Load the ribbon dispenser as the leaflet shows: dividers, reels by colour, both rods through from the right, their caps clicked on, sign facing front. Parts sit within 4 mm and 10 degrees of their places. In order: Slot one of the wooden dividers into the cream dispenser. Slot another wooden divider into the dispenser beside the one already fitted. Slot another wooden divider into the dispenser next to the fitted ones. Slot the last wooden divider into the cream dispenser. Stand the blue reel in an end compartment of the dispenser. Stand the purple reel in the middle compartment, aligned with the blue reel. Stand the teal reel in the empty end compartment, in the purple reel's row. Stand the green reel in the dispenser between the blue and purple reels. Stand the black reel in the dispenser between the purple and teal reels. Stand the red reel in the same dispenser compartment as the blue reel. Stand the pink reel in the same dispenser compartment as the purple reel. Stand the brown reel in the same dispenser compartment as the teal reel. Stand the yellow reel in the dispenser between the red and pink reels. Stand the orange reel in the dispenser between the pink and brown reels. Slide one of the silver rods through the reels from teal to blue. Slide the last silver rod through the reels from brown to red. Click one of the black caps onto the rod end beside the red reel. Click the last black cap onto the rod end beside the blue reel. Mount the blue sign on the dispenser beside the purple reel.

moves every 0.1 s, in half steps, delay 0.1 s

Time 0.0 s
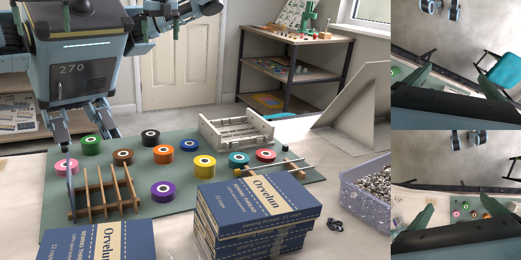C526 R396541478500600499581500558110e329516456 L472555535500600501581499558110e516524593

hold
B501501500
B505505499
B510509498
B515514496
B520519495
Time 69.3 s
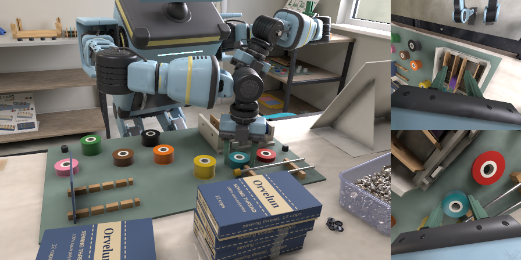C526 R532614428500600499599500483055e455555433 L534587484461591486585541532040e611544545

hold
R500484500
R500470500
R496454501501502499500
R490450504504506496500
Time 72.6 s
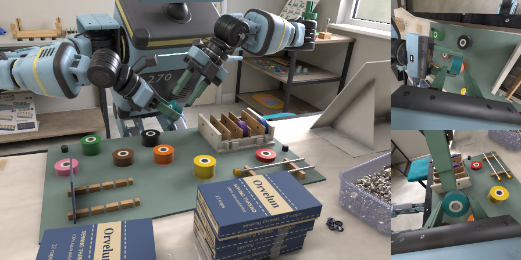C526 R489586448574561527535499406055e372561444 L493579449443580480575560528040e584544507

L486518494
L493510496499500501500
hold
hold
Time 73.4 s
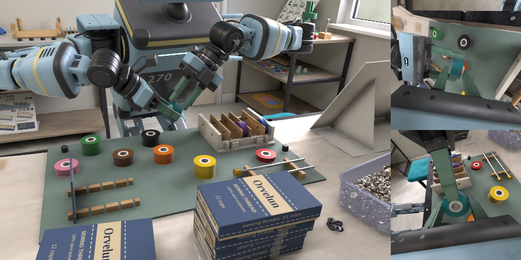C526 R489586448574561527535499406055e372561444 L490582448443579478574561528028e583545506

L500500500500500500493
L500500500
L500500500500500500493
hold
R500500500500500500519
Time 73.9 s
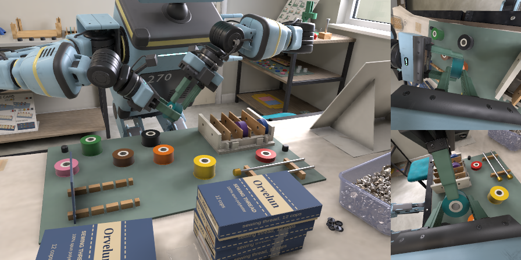C526 R489586448574561527535499406055e372561444 L491582448443579478574561528024e583545506

L500500500500500500504
hold
hold
R499500499
R490494496 L507500501501500496500
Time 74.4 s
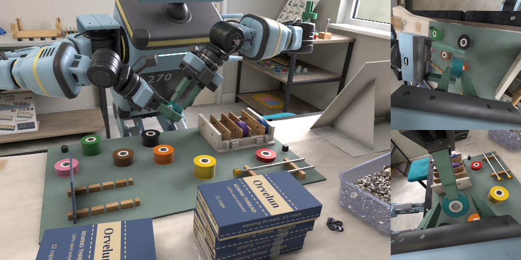C526 R489586448574561527535499406074e372561444 L491582448443579478574561528024e583545506

R480486494 L516502504504500490500
R470488493499500504500 L530502507507500482500
R462496493497500511500 L544504510510500473500
R449506494493500521500 L555506513511500469500
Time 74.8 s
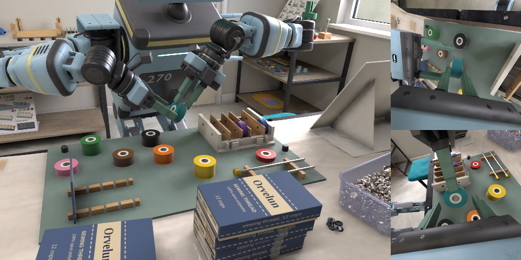C526 R484584447573563527535499406074e368559447 L495582450451585482580552530024e583541507

R435516495489500528500 L559508514513500465500e492458506
R426520495489500534500 L561508515514500463500e486456503
R422522493487500535500 L559508514514500463500
R421524495489500537500 L561508513513500465500
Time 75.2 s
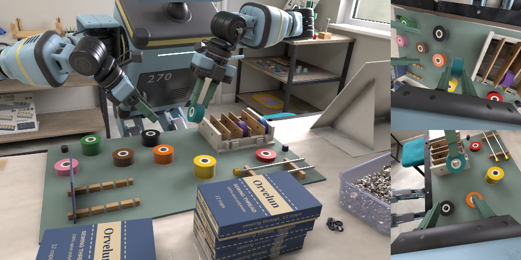C526 R470588445557579521535499406074e363556451 L508584453475596491590527534024e580533508

R421524495489500537500 L558506513513500467500
R421524495486500537500 L545506511511500472500
R421524495486500537500 L534506508507500479500
R421524495487500535500 L520514506504500487500
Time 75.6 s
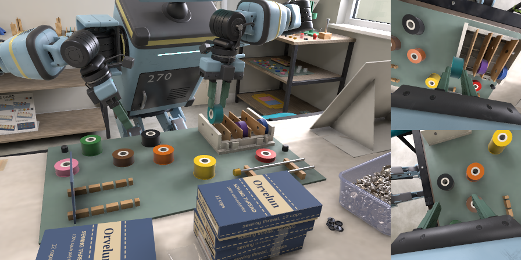C526 R452593444534593512535499406074e359555456 L519585455497600499594503535024e578529507

R424522495489500537500 L510520501
R428522496487500535500 L501516499
R436520496489500531500
R452514497494500523500 L499500501
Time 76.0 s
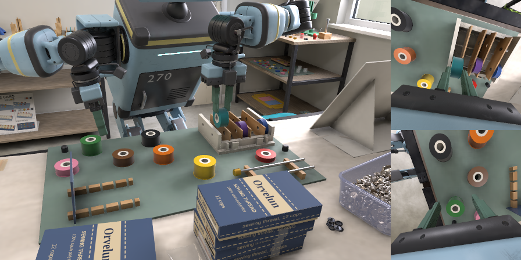C526 R436598443509600502535499406074e357555459 L521588456501600500594499535024e578530507

R472508497497500514500
R487504499
R497502500497500503500
R499500501499500501500
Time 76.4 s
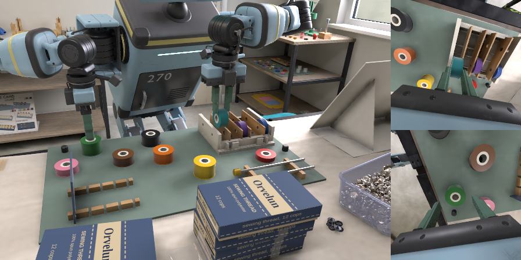C526 R431600442501600500534500406074e356555460 L521588456501600500594499535024e578530507

R500500500
hold
R500510500 L501502499
R501522501 L501506499
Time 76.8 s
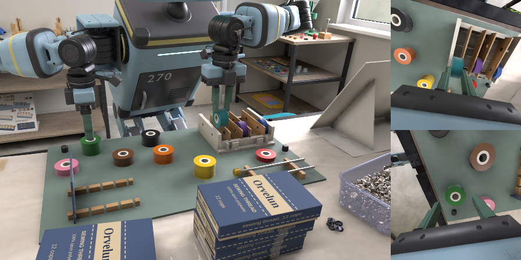C526 R431600442500600499534499406074e356555460 L521588456501600500594499535024e578530507

R501540501 L500516500501500499500e499502499
R503552500 L500528500e500508497
R500548500 L500542500e501514496
R500534500 L500550500
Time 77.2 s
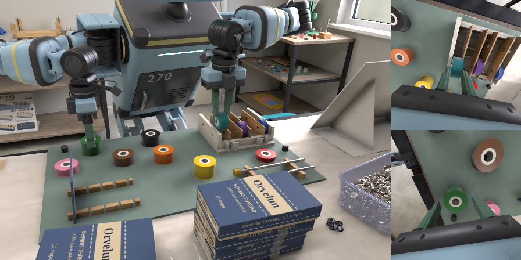C526 R431607442500600500534500406074e356556460 L521592456501600501594498535024e578531506

R500518500 L500540500
R501506501500500500493 L500526500500500500510
L500512500500500500506
R500500500500500500493
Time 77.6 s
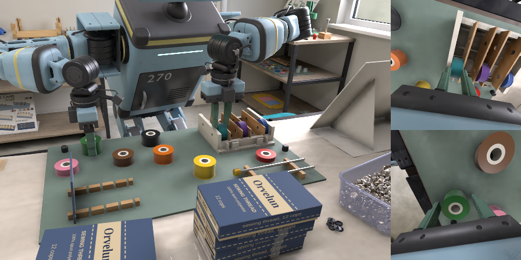C526 R431612442500600500534500406067e356557460 L521600456501600501594498535034e578535505

R500500500500500500493 L500502500
R500500500500500500493
R500500500500500500493
R500500500500500500493
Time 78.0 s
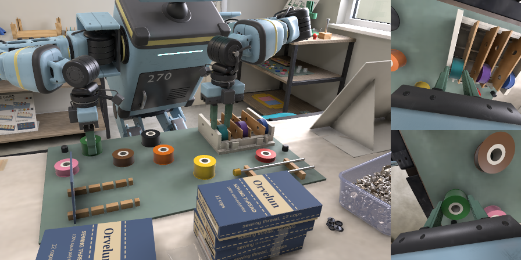C526 R431612442500600500534500406056e356557460 L521601456501600501594498535030e578536505

hold
R500500500500500500493
R500500500500500500504
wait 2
R500486500 L500486500500500500523
R501470499 L497472500499500501500
R510460501501500496500 L493466499497500506500
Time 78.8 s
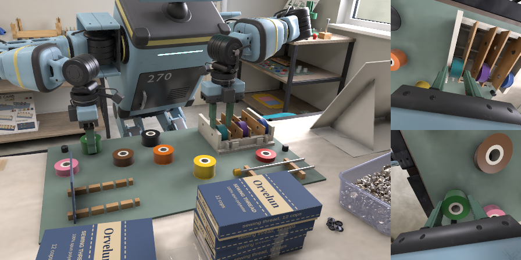C526 R431610442500600500534500406055e356557460 L521599456501600501594499535045e578535505

R520456503503500492500 L483468497496500513500
R541462504506500483500 L467470493493500521500
R561472504511500475500 L456470490489500528500
R576476505513500467500 L448466487487500533500e514506508
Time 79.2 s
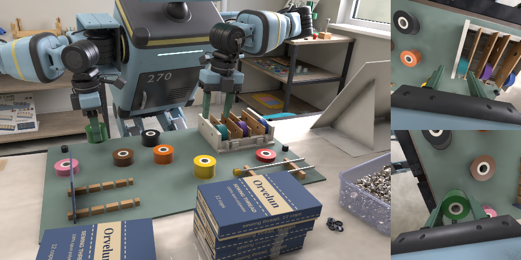C526 R440601443512599505535500406055e358556457 L515591454486599495593514535053e581535507

R583476507513500465500e515496479 L445464487487500535500
R586474507513500462500e517494480 L443464489487500538500
R586474507513500462500 L443464489487500538500
R586476507513500462500 L448466487487500535500
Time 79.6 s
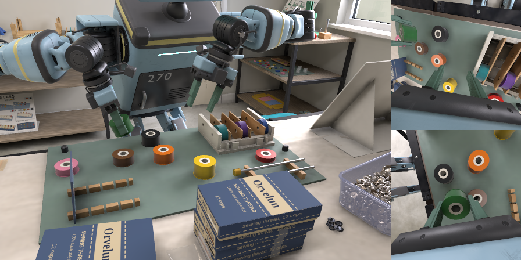C526 R458596445538592514535500406055e362556452 L503583452460591486585542532053e583538508

R586474507513500462500 L452468489487500533500
R586474507513500462500 L462476493490500527500
R586476507513500462500 L475484494494500517500
R582476505513500465500 L487492496497500508500
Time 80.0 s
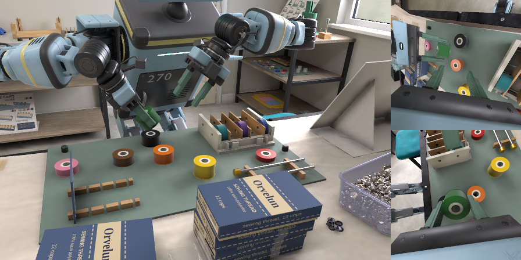C526 R477590447561576523535500406055e368558447 L494578450444580480575559528053e585543508

R572478507511500469500
R552486504507502476500
R533490504504502484500
R514496503503500492500
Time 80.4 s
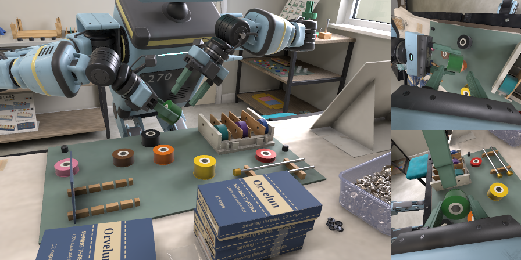C526 R488587448573562527534500406055e372561444 L494578449443580479574561528053e585544508

hold
hold
R500500500
L500502500
L493510499499500501500
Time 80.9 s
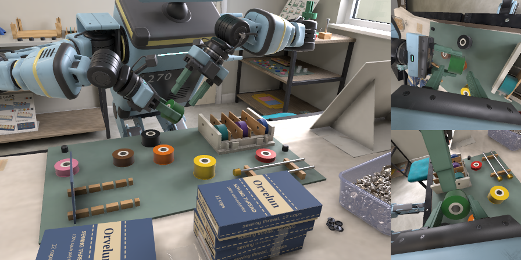C526 R489586448574561527535500406055e372561444 L494578449443580479575561528053e585544508

L486518497
L484522496500500503500
L487520496
L492512497499500501500
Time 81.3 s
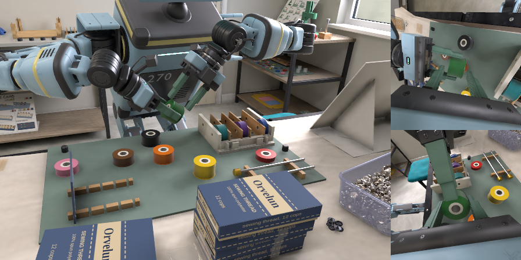C526 R489586448574561527535500406055e372561444 L491582449442579479574562528053e584546507

hold
hold
L500500500500500500493
hold
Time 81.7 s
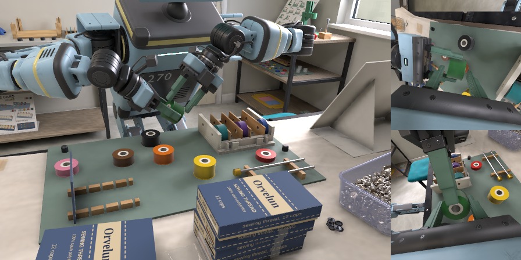C526 R489586448574561527535500406055e372561444 L490582449442578479573562527047e584547507

L501500499500500500493
hold
L500500500500500500493
hold
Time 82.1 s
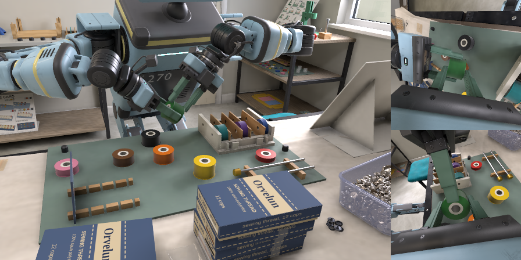C526 R489586448574561527535500406055e372561444 L490582448441578479573562527038e584547507

R499500499500500500519
hold
L501500501500500500493
L501500501500500500504
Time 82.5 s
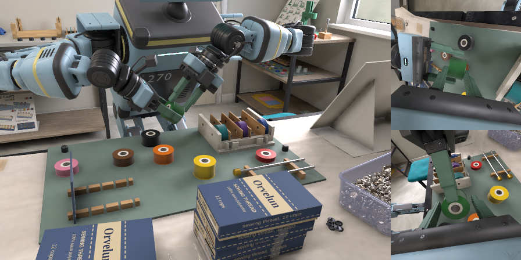C526 R489586448574561527535500406074e372561444 L490583448442578479573562527038e584547506

R500498500 L503500500
R492492497 L511500503501500496500
R480484494 L528500508503500492500e511484511
R475484494499500504500e484484513 L555502515507500482500e517472517
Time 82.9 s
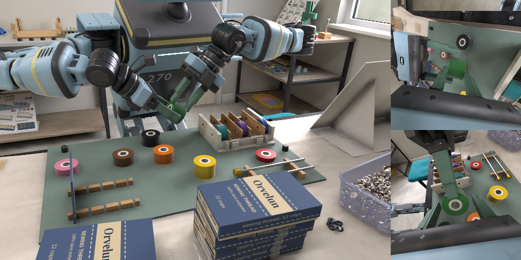C526 R487585447574561527535500406074e371561445 L493583449444580479575560528037e585545508

R475490497496500510500 L579504522510500473500e521468524
R479502504493500518500 L596504528511500469500
R480518511492500528500 L603506529513500465500
R480524514489500534500 L606504529514500463500e520462531
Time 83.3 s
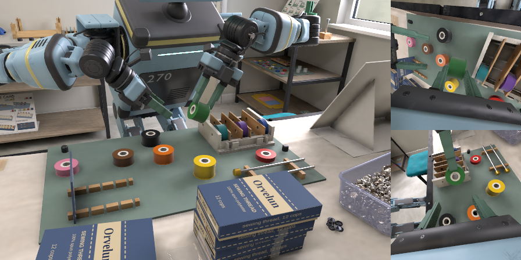C526 R482585448565572524535500406074e370558445 L513584455463592486586539532037e590539514

R480528514487500535500 L608506531514500463500e518462532
R479528516487500535500 L608506531514500463500
R479528516486500537500 L603506529513500465500
R480526517486500537500 L589504524511500469500
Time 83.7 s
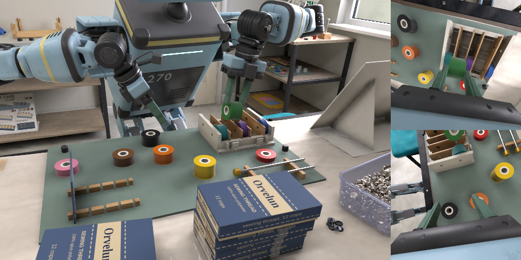C526 R478591451547587517534500406074e375556442 L533585461486599495593515535037e593534519

R480526517487500538500e547482470 L571504520510500476500
R480528517487500538500e549480470 L542514511506500486500
R480528517487500535500 L518520504501500493500
R482526516489500534500 L506516503
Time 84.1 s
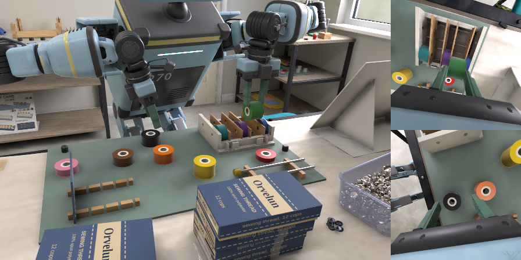C526 R473597455518598506534500406074e388552434 L546587465500600500594499535037e596532523

R482522513489500531500 L500506500
R487516510492500523500
R493510507496498513500
R497504503499498507500
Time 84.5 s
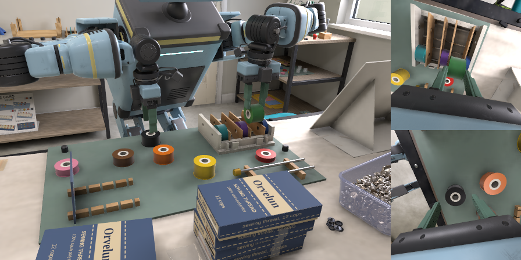C526 R470601457501600500535500406074e397551431 L546588465501600500594499535037e596533523

hold
R500500500
hold
R500502500
R500508500 L499502501
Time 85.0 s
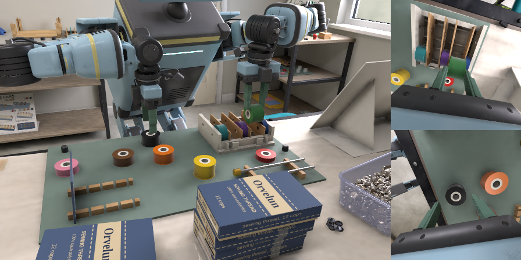C526 R470601457500600500535500406074e397551431 L546588465501600500594499535037e596533523

R501518501 L500506503
R501536501 L500514503
R501548501 L500522500
R501544499 L500534500
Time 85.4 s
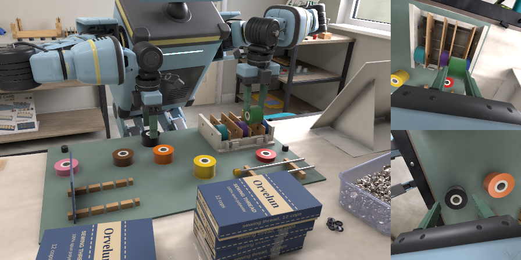C526 R470608457500600500535500406074e398555430 L546591465501600500594499535037e596534523

R501534499 L500542500e501514496
R503518500 L501536501
R500506500500502500493 L500520500500502500510
L500510500500500500506
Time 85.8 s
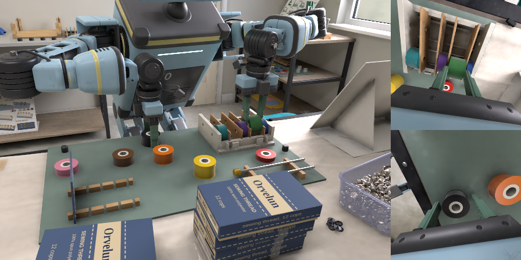C526 R470613457500600500534500406070e398558430 L546598465501600500594499534046e597537522

R500502500500500500493 L500506500
R500502500500500500493
R500500500500500500493
R500498500500500500493
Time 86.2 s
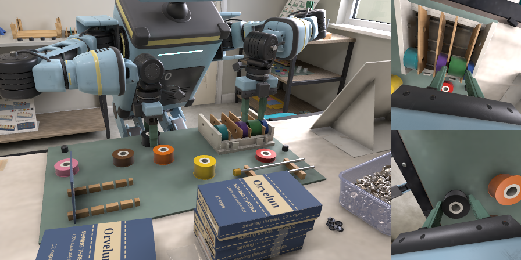C526 R470613457500600500534500406056e398558430 L546599465501600500594499535043e597537522

R500500500500500500493
R500500500
hold
R500500500500500500493
R500500500500500500504
hold
R500498500 L500498500500500500503
R500486500 L500486500
R500470500e500478500 L497474500
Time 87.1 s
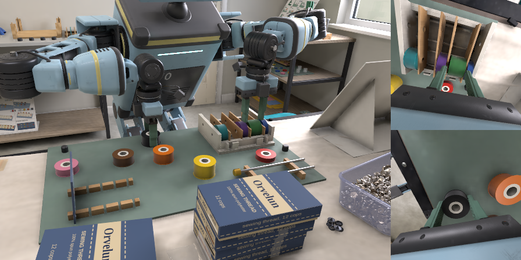C526 R470613457500600500534500406055e398557430 L546598465501600501594499535047e597537522

R503456500501500496500 L484468496499500504500
R507452496503500492500 L465468490496500513500
R513460493506500483500 L439470482493500521500
R520470489508500475500 L416472476490500530500e484502482
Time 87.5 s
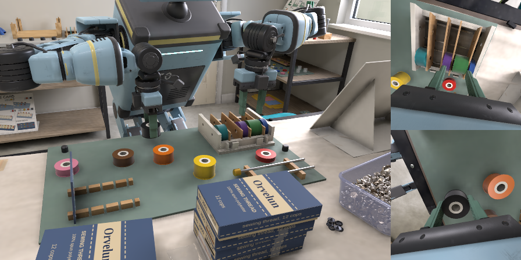C526 R471605457503600501534500406055e396553431 L542592464497600499594504535046e596535522

R523476489511500469500 L401472472489500534500
R525476486513500465500e449508523 L395468469487500535500
R528474486514500463500e446504526 L395468469486500537500
R528474486513500462500 L397470471486500537500
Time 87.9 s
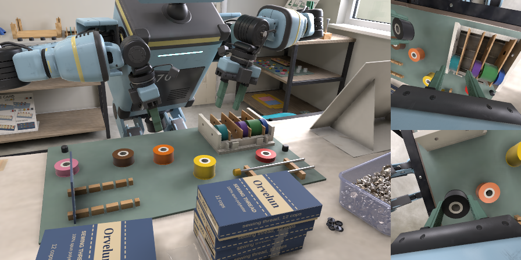C526 R477598454528596510534500406055e385555436 L519585457470595490589531533046e591537515

R527474487513500462500 L398470472487500535500
R525476486513500462500 L405474473489500534500
R527474484513500462500 L426478478490500527500
R528474486514500463500 L450486485493500518500
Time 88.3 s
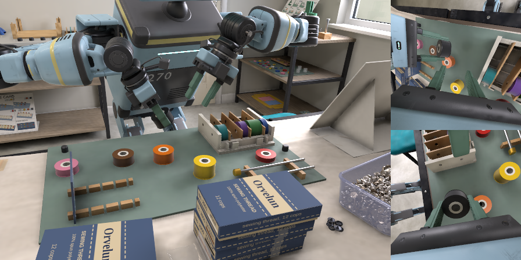C526 R482592451553583519534500406055e376558441 L498579451448583482578555529046e586543509

R528476489513500465500 L475492492
R524478490511500469500 L492498497499500504500
R517484491508500477500 L500500500499500501500
R510490493504500484500 L501500501
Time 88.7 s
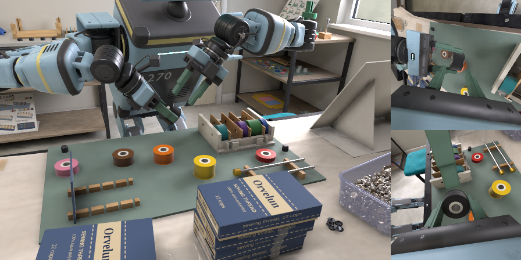C526 R488587449571565526535500406055e373561443 L493578450443580480574561528046e585544508

hold
hold
hold
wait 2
L494508497
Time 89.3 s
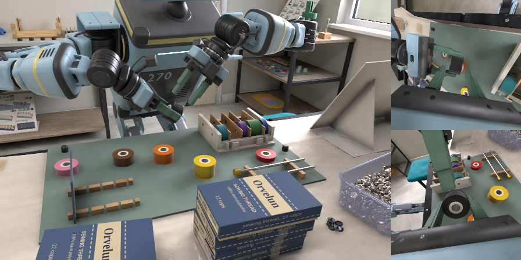C526 R489586448574561527535500406055e372561444 L494578450443580479575561528046e585544508

L487516496
L484522493
L484520493499500499500
hold
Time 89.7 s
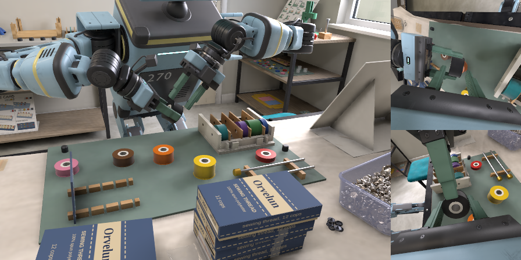C526 R489586448574562527535500406055e372561444 L491582448443580479575560528046e583546506

L497504500
hold
L500500500500500500493
hold
L500500500500500500493
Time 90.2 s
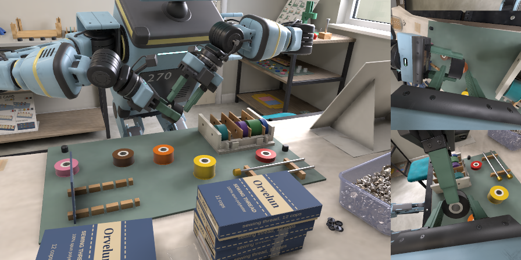C526 R489586448574562527535500406055e372561444 L490582448443580479575560527039e583546506

L500500500
L500500500500500500493
hold
L500500500500500500493
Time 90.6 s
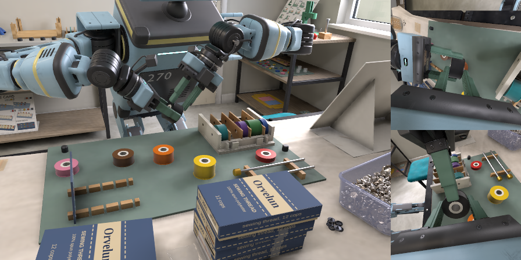C526 R489586448574562527535500406055e372561444 L490582448443580479575560527031e583546506

hold
R500500500500500500519
hold
hold
hold
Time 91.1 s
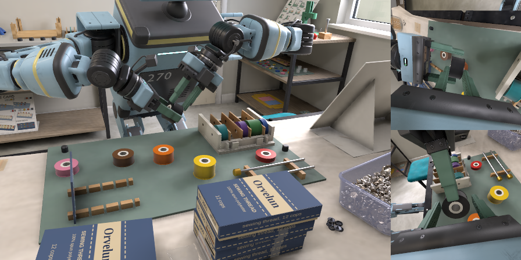C526 R489586448574562527535500406074e372561444 L490582448443580479575560527030e583546506

R496496499 L504500501501500499500e503492503
R487488496e490492507 L514500503503500494500e501484501
R480484492501502501500 L530500507506500486500
R477484486500504506500 L548502514508500477500
